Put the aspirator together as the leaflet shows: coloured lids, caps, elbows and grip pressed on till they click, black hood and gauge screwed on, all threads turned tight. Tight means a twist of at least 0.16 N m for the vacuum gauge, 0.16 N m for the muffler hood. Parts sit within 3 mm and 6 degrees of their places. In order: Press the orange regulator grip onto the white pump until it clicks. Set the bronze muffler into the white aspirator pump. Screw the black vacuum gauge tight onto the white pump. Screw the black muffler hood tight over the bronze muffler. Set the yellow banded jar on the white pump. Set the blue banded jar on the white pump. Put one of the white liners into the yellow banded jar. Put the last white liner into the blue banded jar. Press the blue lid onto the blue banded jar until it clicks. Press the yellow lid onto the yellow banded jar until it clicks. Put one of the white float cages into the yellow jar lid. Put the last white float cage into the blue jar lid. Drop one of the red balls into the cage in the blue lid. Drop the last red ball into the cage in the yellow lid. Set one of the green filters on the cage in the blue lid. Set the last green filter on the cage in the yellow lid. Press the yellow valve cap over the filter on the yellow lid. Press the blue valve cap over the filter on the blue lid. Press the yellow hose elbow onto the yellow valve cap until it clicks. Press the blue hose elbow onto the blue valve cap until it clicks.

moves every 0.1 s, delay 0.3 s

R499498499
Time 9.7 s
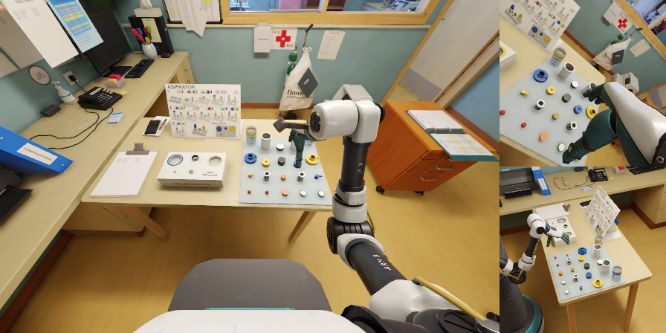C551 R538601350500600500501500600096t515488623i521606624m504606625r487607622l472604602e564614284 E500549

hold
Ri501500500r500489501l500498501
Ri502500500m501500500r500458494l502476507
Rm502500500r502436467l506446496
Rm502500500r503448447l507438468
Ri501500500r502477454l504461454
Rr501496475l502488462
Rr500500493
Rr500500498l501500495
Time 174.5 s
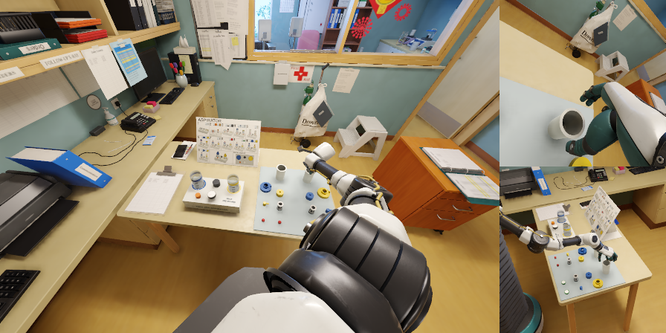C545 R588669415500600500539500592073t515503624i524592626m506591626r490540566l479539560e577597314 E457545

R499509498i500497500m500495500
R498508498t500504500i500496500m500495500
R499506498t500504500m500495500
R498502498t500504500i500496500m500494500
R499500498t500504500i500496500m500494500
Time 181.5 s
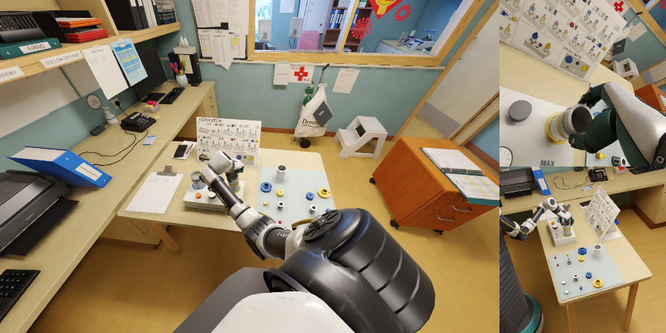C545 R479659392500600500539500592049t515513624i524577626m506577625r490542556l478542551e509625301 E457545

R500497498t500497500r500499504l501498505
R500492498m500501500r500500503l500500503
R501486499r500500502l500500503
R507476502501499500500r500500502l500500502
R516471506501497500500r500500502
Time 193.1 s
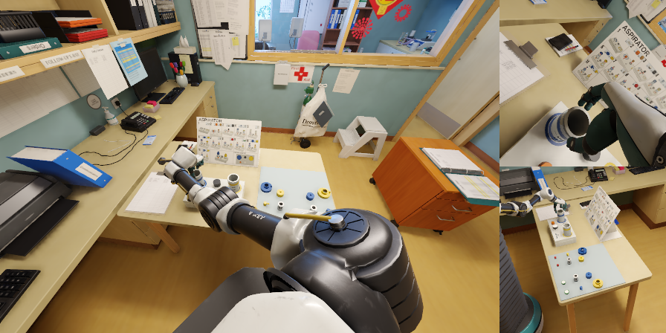C545 R429659400500600500488500599061t516506624i524582625m506582625r490542558l478541553e480601311 E457545

R511476501r500500502l500500502
R522471504r500500502l500500502
R537475510t500501500
R548484513r500500502
R555494515
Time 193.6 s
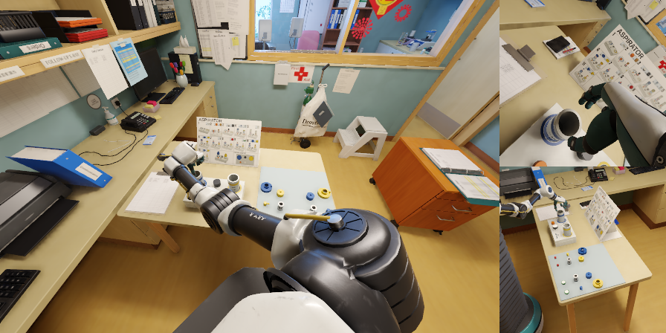C545 R432653400500600500488500599060t515509624i524584625m506584625r490541564l478540558e481603310 E457545

R555498515
R555502514
R554504511
R555508508
R555511505
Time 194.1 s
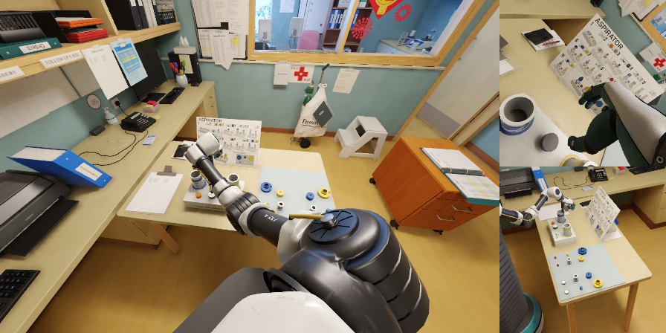C545 R456648407500600500488500599060t515509624i524584625m506584625r490541566l478539559e496612313 E457545

R554514500
R553516497
R552519493
R551522490
R549524488
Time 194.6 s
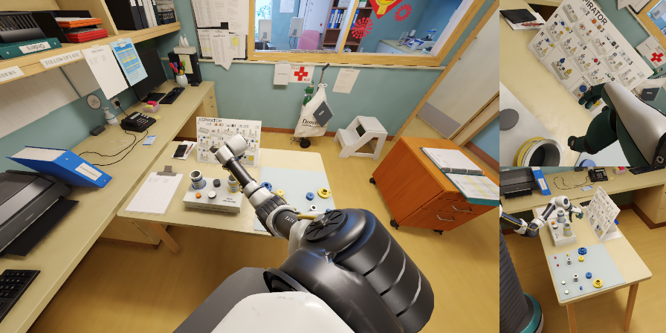C545 R484654410500600500488500599060t515509624i524584625m506584625r490541566l478539559e518618314 E457545

R548525488
R547527489
R545530489
R539533490
R530533492
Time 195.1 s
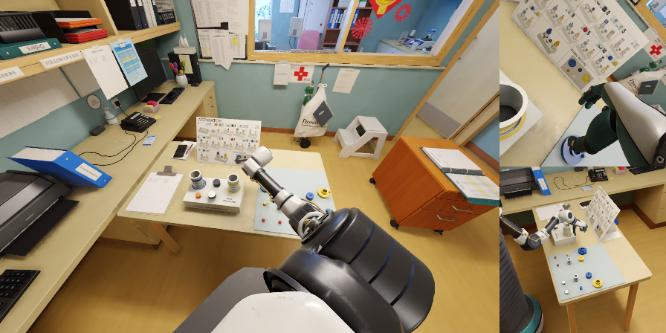C545 R509667405500600500488500599060t515509624i524584625m506584625r490541566l478539559e544621309 E457545

R518526495
R508518497
R502508499
R500502499
hold
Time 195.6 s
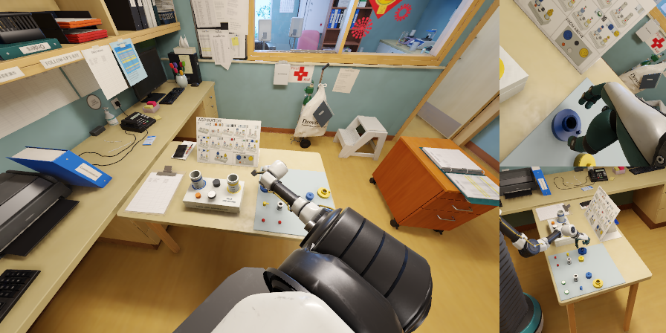C545 R524682402500600500488500599060t515509624i524584625m506584625r490541566l478539559e557620303 E457545

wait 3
R499499500
hold
hold
R499498500
hold
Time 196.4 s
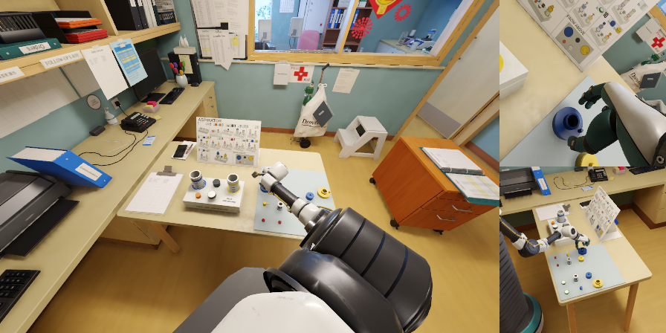C545 R525684402500600500488500599060t515509624i524584625m506584625r490541566l478539559e556621303 E457545

hold
R499501499t500505500i499495500m500495500
R499504499
R498506500t500505500i500495500m500495500
R498507500t500504500i500495500m500495500
R498508500t500504500i500495500m500495500
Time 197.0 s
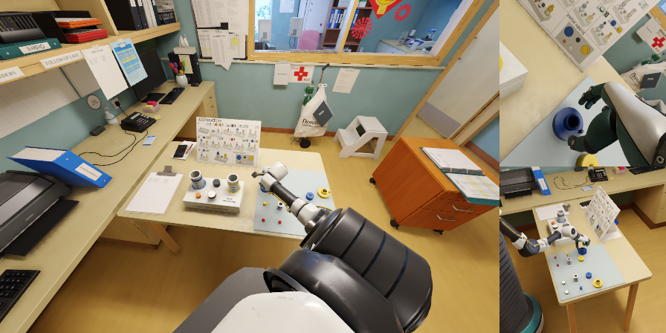C545 R524685402500600500488500599056t515511624i524582625m506582625r490541566l478539559e555621303 E457545

R499509499t500504500i500495500m500495500
R500508499t500504500i500495500m500495500
R500506499t500504500i500495500m500495500
Rt500504500i500495500m500495500
R499500499t500504500i500495500m500495500
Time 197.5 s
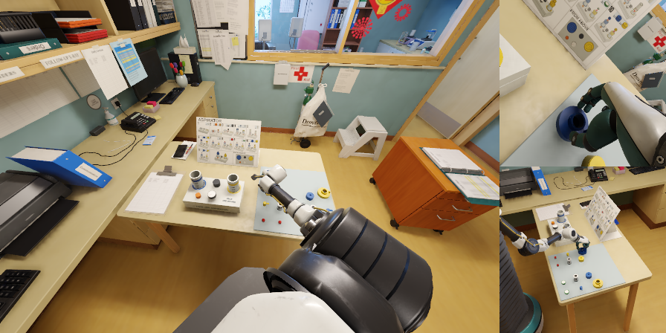C545 R524689402500600500488500599042t515517624i524574625m506574625r490541566l478539559e552622303 E457545

Rt500505500i500495500m500495500
Rt500505500i500495500m500495500
R500498499t500505500i500495500m500495500
Rt500503499i500499499m500499499
Rt500508498i499497499m500497498r500500498l501500499
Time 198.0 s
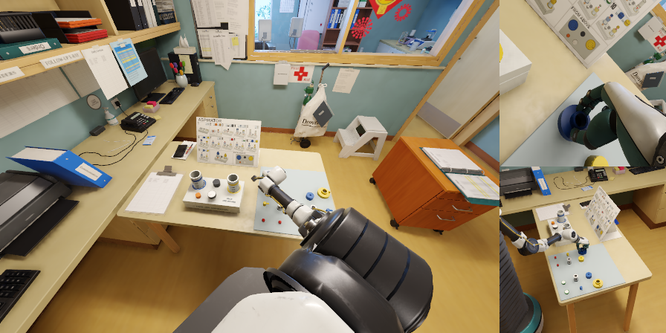C545 R524691402500600500488500599029t515523625i524567626m506567625r490541566l478539559e551623303 E457545

Rt501514496i499495498m500495497r500500497l501500497
Rt501515496i499493498m500493497
R499497499i499492498r500500497
R499492499r500500497l500500498
R499484499m499493498l500500498
R496470500500499500500t501514497i499493498r500500497l500501498
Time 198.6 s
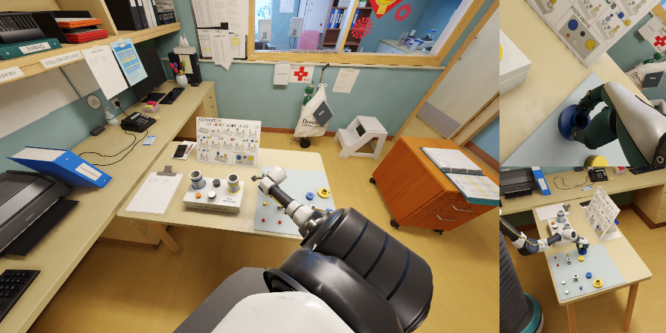C545 R524691402500600500488500599026t515525624i524565625m507566625r490541564l479540557e551623303 E457545

R490458501
R480452504r500501497l500501498
R470453505
R461457507
R456461508r500501498l500501498
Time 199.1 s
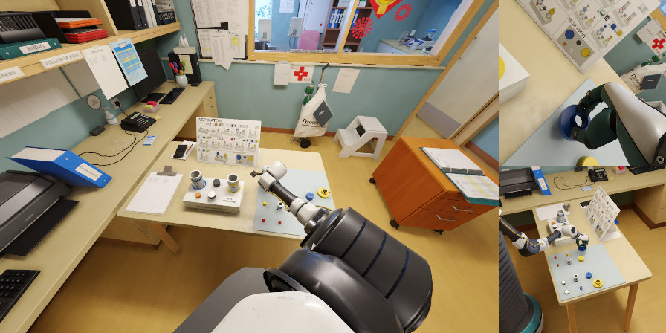C545 R522681403500600500488500599025t515525624i524565625m506566625r490540560l479540554e555621304 E457545

R453466510
R450469510
R449473509r499501499
R448475507
R446477504
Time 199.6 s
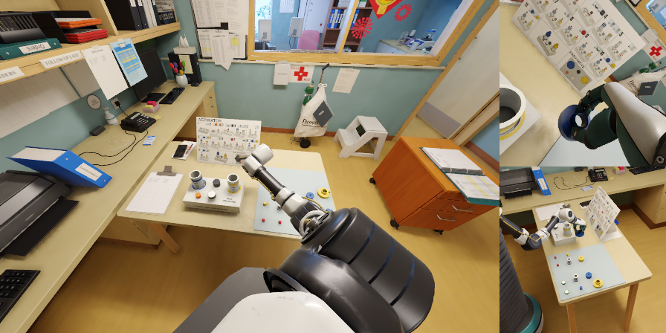C545 R506662406500600500488500599025t515525624i524565625m506566625r490542557l478541552e543621310 E457545

R446480500
R445484495
R444486492
R444490487
R445492484
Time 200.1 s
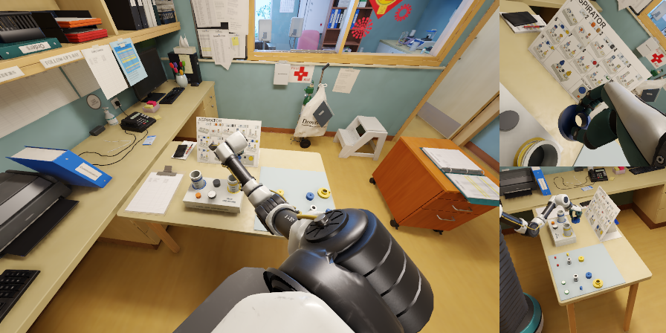C545 R478650411500600500487500599025t515525624i524565625m506566625r489543556l478542551e516617315 E457545

R445495482
R446496482
R449499483
R454501484
R468504488
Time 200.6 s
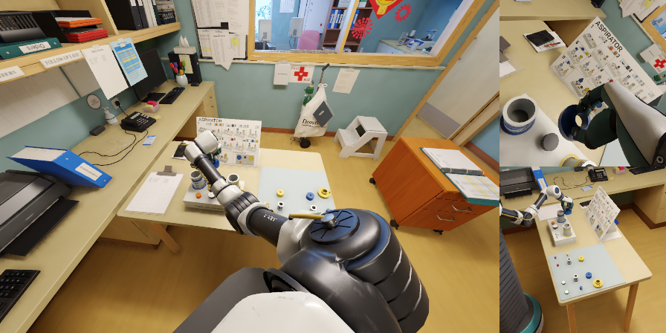C545 R450645405500600500487500599025t515525624i524565625m506566625r489543556l478542551e493610313 E457545

R481505492
R493504497
R498500498
hold
hold
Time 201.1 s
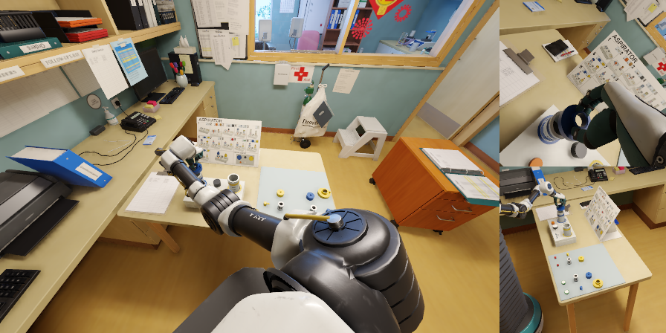C545 R431647400500600500487500599025t515525624i524565625m506566625r489543556l478542551e481603310 E457545

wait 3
R500498498
hold
hold
R500500498
R500503498
R499507498500501500500
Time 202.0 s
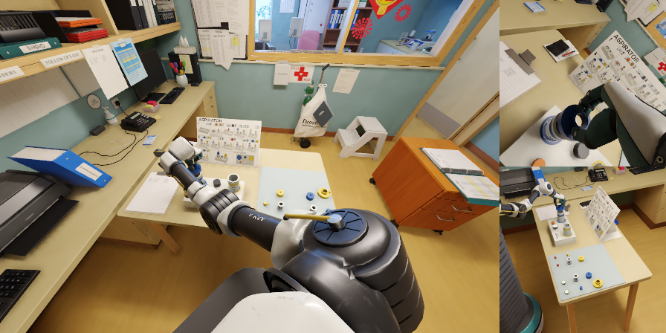C545 R430648399500600500487500599025t515525624i524565625m506566625r489543556l478542551e480603310 E457545

R499509498
R498509498t500514497
R499509498
R499507498
R500506498
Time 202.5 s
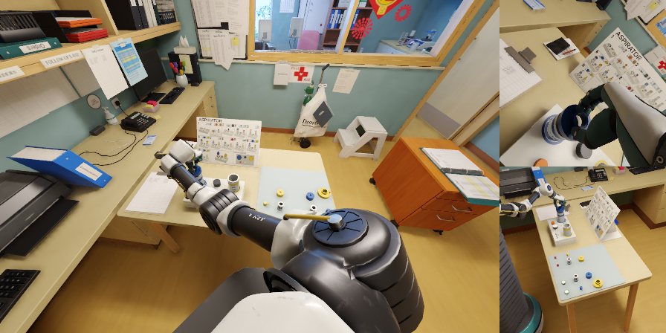C545 R429651399500600500488500599025t515525624i524565625m506566625r489543556l478542551e480603310 E457545

R501505498
R501503499
R500501499
hold
hold
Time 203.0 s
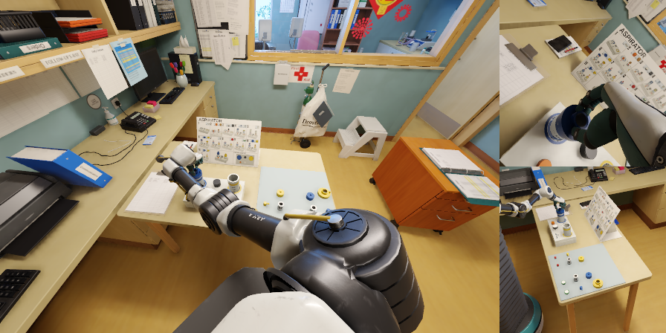C545 R429656399500600500488500599025t515525624i524565625m506566625r489543556l478542551e480603310 E457545

hold
R500500498t502519495i498490497m500491497
R500502498t502521494i498489497m500490497
R500504498t502522494
R500505499
R501506499
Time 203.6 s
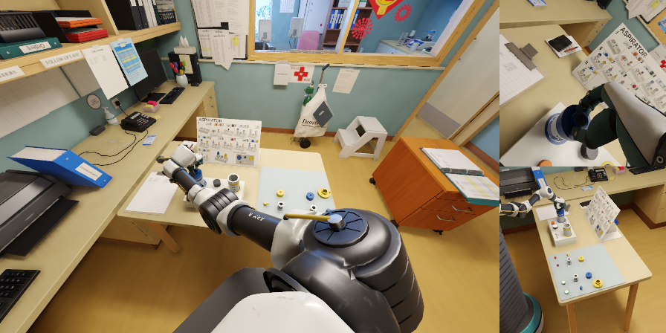C545 R429657399500600500488500599025t515525624i523565625m506566625r489543556l478542551e480602310 E457545

R501509498
R501511497
R501512497
R501512498
hold
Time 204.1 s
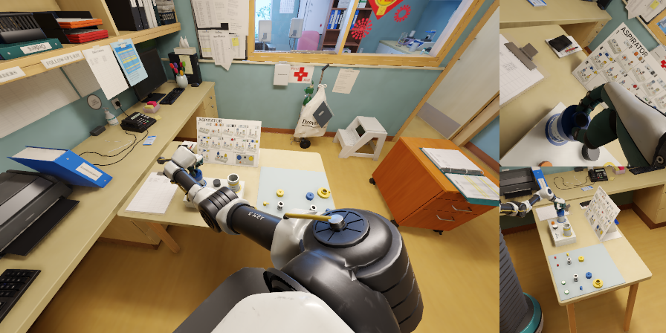C545 R429658400500600501488499599025t514525624i523564625m506565625r489543556l478542551e479602311 E457545

hold
R501509497
R501505497t502520495i499491498
R501500497t502518495m500491497
R500495497t502517496i499492498m500492497
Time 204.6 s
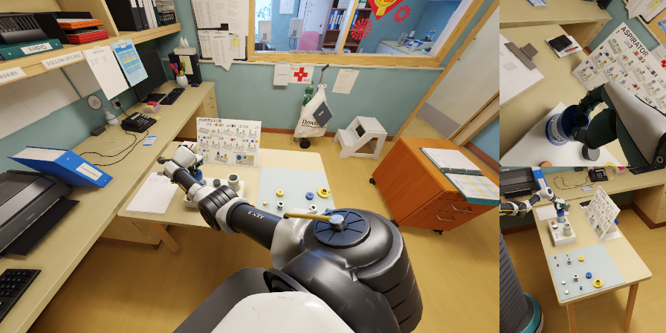C545 R428658401499600500488500599025t514525624i523564625m506565625r489543556l478542551e479601312 E457545

R500492497
R500489497t502516496
hold
Rt501516496
R500497499m500493497
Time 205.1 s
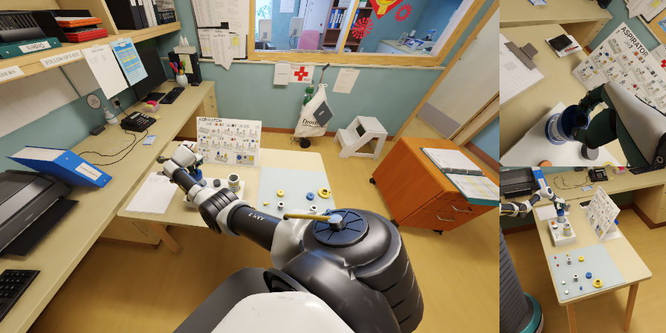C545 R429657399500600500488500599025t515525624i524564626m506565625r489543556l478542551e480602310 E457545

hold
hold
hold
R501501500
R501504501
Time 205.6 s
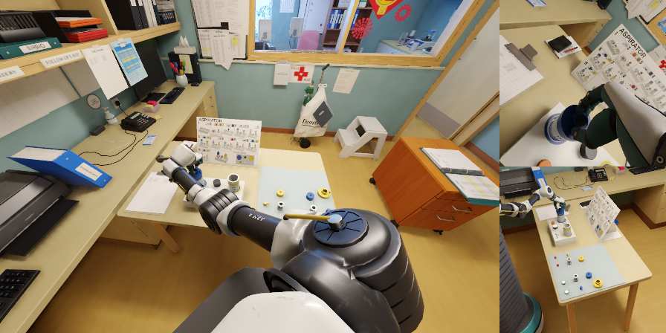C545 R429656399500600500488500599025t515525624i524564626m506565625r489543556l478542551e480603309 E457545

R501505500
R501503499
hold
hold
hold
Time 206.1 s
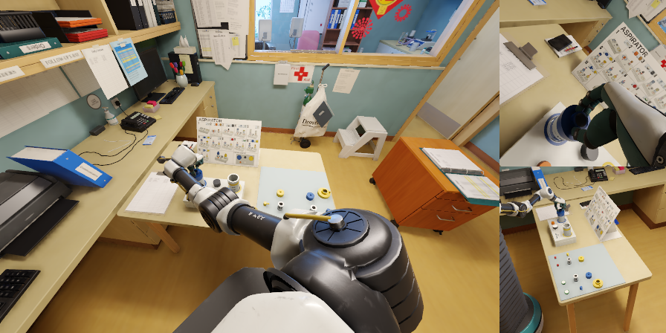C545 R429658399500600500488500599025t515525624i524564626m506565625r489543556l478542551e480602310 E457545

hold
Rt501508499i500496499m500496499
R500498499t501500500i500500501m500499500
Rt500498500i500502500m500502500
R500498498t500496500i500504500m500504500
R500493498t500491499i500513499m500511499r500499502l500499501
R500486498t500488500i500518499m500514500r501497503l500500503
R502475498500497500500t500493500i500512500m500510500r500498506l500499504
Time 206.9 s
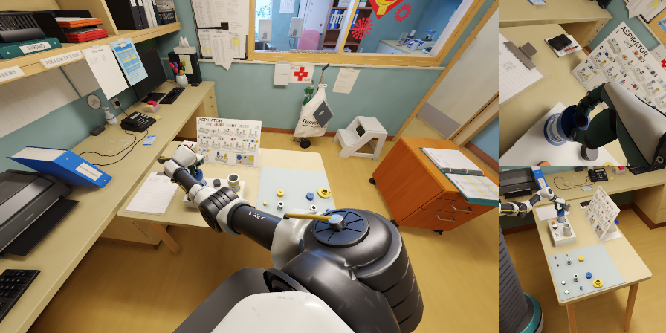C545 R429658400500600500488500599029t514522625i524565626m506567625r489543556l478542551e480602311 E457545

R505468498500494500500i500504500r500499504
R513470498500491500500t501501500r500500503l501498505
R519481497500489500500r500500502l501498503
R517495497500491500500i500499500r500500502l501499503
R509504497500495500500r500500502
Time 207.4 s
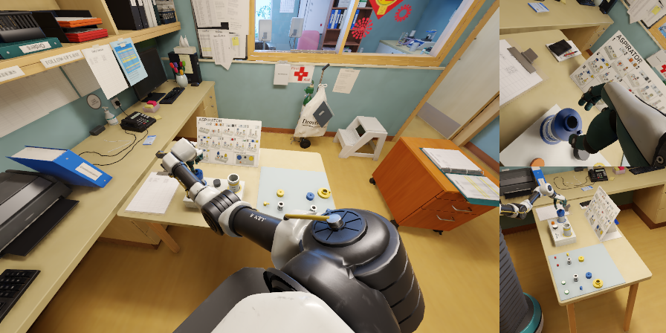C545 R431648399500600500483500599053t514513625i524581625m506580625r490540561l478541555e481604310 E457545

R502505498r500500502l500500502
Rr500500502
R499498499r500500502
hold
hold
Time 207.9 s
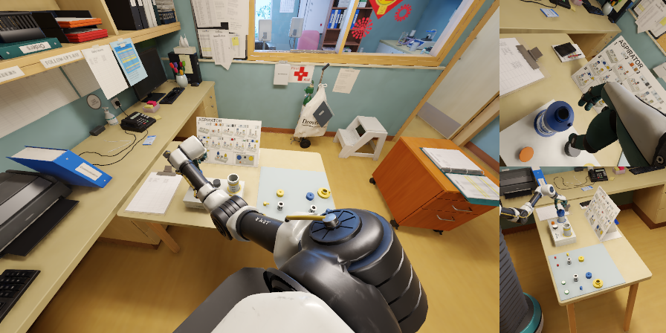C545 R436648399500600500473500596052t515513624i524580625m506580625r490540565l478539559e487609309 E457545

B500499498
B501497490
B502495478
B504493465
B505490454
B506488444
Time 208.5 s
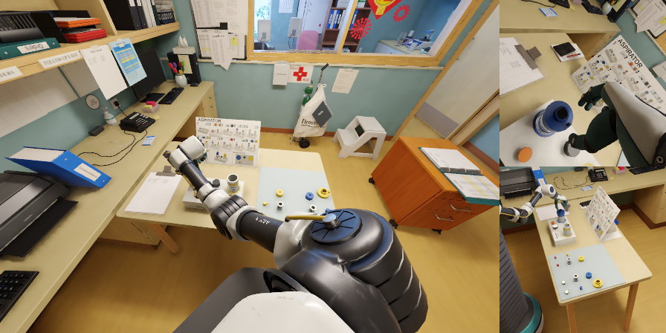C545 R436648399500600500473500596052t515513624i524580625m506580625r490540566l478539560e487609309 E457545

B506486436
B506485428
B507483423
B507483420
B507482418
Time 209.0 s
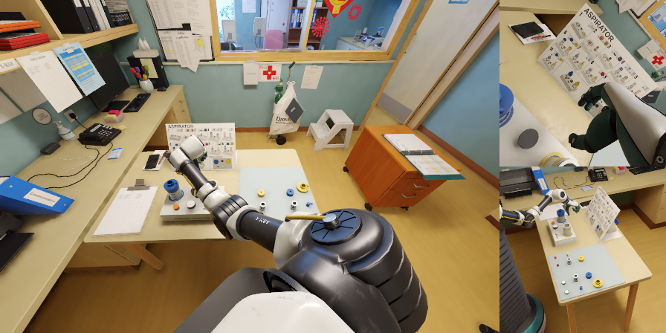C545 R436648399500600500473500596052t515513624i524580625m506580625r490540566l478539560e487609309 E457545

B507482419
B508483421
B507484425
B506485432
B505487441
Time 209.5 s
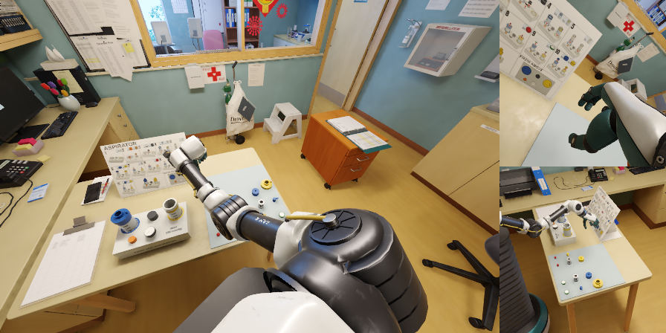C545 R436648399500600500473500596052t515513624i524580625m506580625r490540566l478539560e487609309 E457545

B505489449
B504492459
B503494472
B502497484
hold
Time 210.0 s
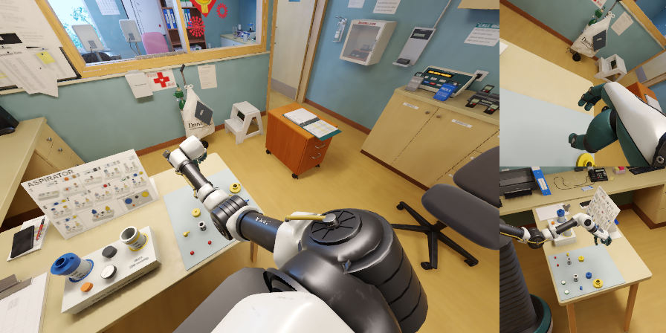C545 R436648398500600500473500596052t515513624i524580625m506580625r490540566l478539560e486609308 E457545

hold
hold
hold
hold
R504503499500498500500
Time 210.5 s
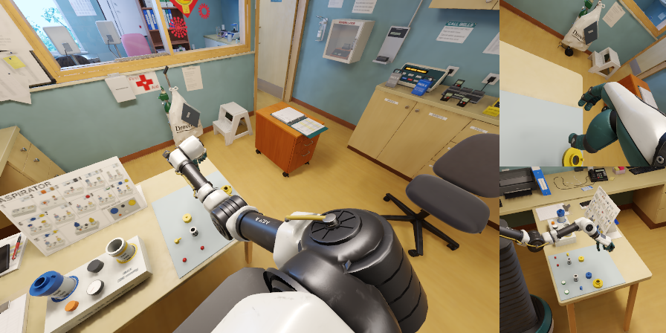C545 R436648398500600500473500596052t515513624i524580625m506580625r490540566l478539560e487609308 E457545

R509509498500495500500
R518520497500490500500
R525530497501485500500
R532537497501482500500
R534540497500480500500
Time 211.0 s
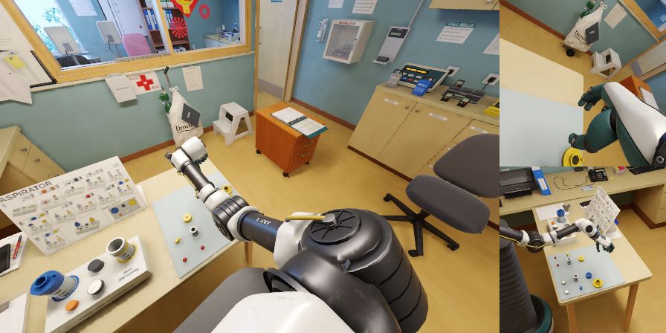C545 R438649399500600500470500595052t515513624i524580625m506580625r490540566l478539560e488611309 E457545

R535540497500479500500
R534539498500480500500
R533538497500481500500
R529534497500483500500
R522525498500487501500
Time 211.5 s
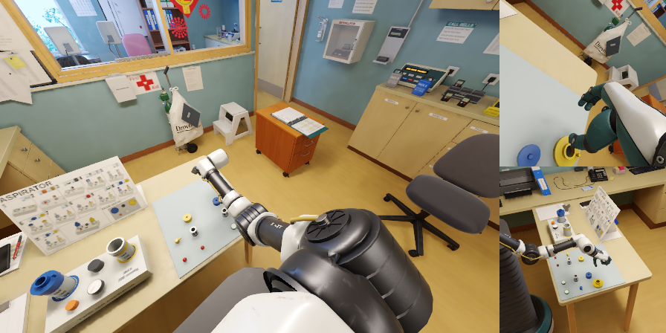C545 R452668398500600500442500582052t515513624i524580625m506580625r490540566l478539560e505620308 E457545

R514515499500492501500
R507506498500496500500
hold
R500498498
hold
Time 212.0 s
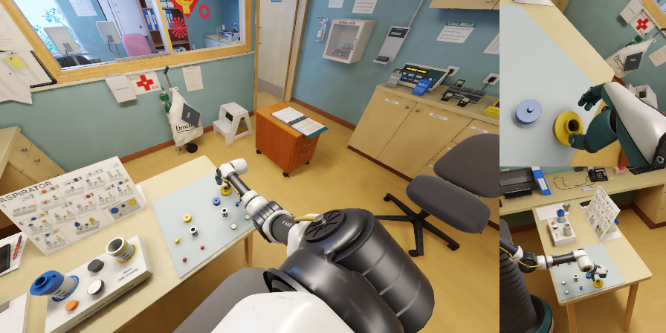C545 R465684397500600500423500564052t515513624i524580625m506580625r490540566l478539560e515621311 E457545

hold
R500502499t500505500i500495500m500495500
R501506499
R501509499t500505500i500495500m500495500
R500510499t500504500i500495500m500495500
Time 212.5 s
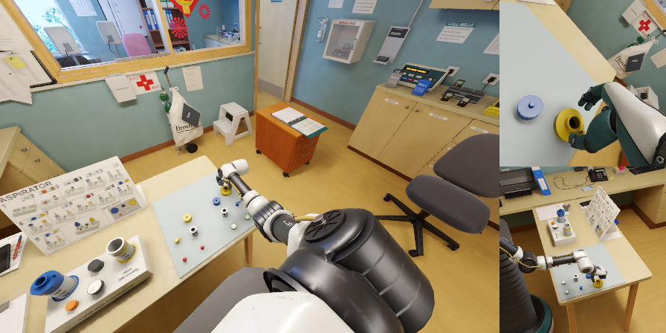C545 R466685397500600500422500563051t515513624i524580625m506580625r490540566l478539560e516621311 E457545

R500510498t500504500i500495500m500495500
R500508498t500504500i500495500m500495500
Rt500504500i500495500m500495500
R500500499t500504500i500494500m500495500
Rt500505500i500494500m500495500
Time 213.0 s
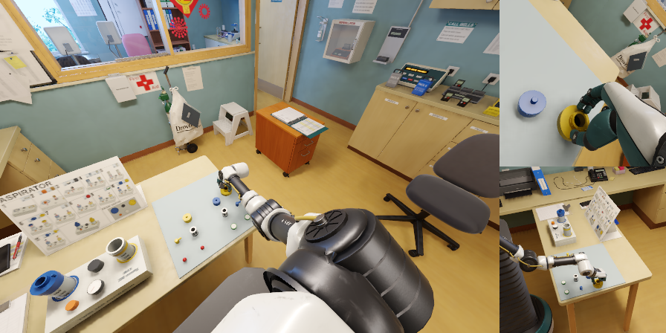C545 R466690397500600500422500563036t515521625i524571626m506571625r490540566l478539560e514620312 E457545

Rt499505500i500494500m501500500
Rt499503500i500499500m500501500
Rt500506499i499497499m500497499r500500499l501500499
Rt501511497i499494498m500493498r500500497l501500497
R501498499t501516495i499491497m500492497
R500493499t501515496r500500497
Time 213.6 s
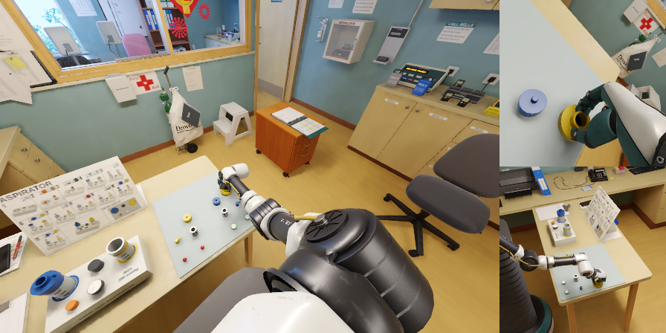C545 R466691397500600500423500563028t515524625i524565626m506568626r490540566l478539560e514619312 E457545

R500485499t501515496i498491497m499492497r500500497l501500497
R500471498500502500500m499493498
R499458497500504500500i498492498r500500497
R497448496500508500500m500493498r500501497l500500498
R494445494500511500500
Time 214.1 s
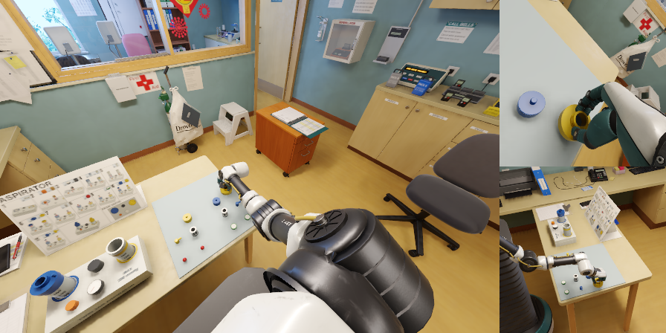C545 R466689397500600500422500563025t515525624i524565625m506566625r490540562l479539556e515620311 E457545

R489446489500513500500i499491498r500501497l500501498
R482448484500513500500
R475455478499513500500
R469461473499513500500r499501499l500501499
R468468471500511500500
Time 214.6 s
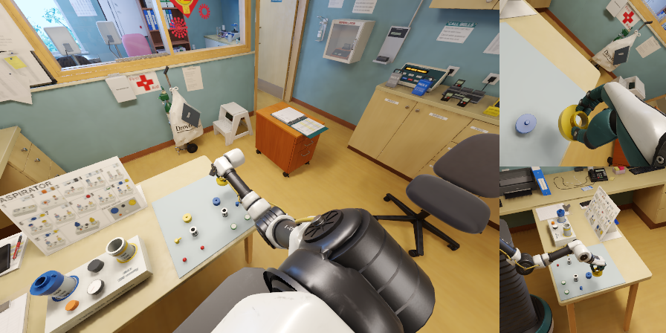C545 R463663394500600500434500575025t515525624i524565626m506566625r490541558l479540553e518623307 E457545

R471474473500508500500
R479487480500505500500r500502499l500501499
R487498487
hold
hold
